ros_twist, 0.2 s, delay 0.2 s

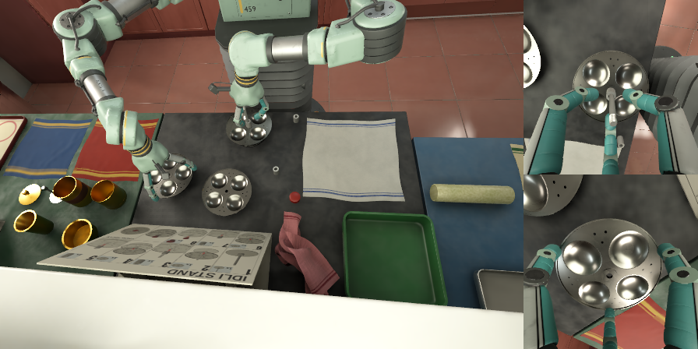R 573 -283 49, 0 0 -100, 29 -96 0, 142, tips 0 -83 145, 71 38 147, -67 36 148. L 385 -49 89, 0 -16 -99, -80 -60 9, 42, tips 0 29 146, 25 -14 146, -25 -15 146. Base. Camera 905 123 751, -43 -14 -89, -9 99 -12

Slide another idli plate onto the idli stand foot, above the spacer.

right_twist: {linear: {x: -0.149, y: 0.099, z: 0.148}, angular: {x: 0.00, y: -0.01, z: -0.20}}
right_gripper: {position: 0.130}
right_thumb: {thumb_x: 0.005, thumb_y: 0.000, thumb_z: 0.000}
right_index: {index_x: 0.000, index_y: 0.000, index_z: 0.000}
right_middle: {middle_x: 0.000, middle_y: 0.000, middle_z: 0.000}
left_twist: {linear: {x: 0.012, y: 0.004, z: 0.128}, angular: {x: 0.28, y: 0.13, z: 1.39}}
left_gripper: {position: 0.042}
left_thumb: {thumb_x: 0.000, thumb_y: 0.000, thumb_z: 0.000}
left_index: {index_x: 0.000, index_y: 0.000, index_z: 0.000}
left_middle: {middle_x: 0.000, middle_y: 0.000, middle_z: 0.000}
cmd_vel: {linear: {x: 0.000, y: 0.000}, angular: {z: 0.00}}
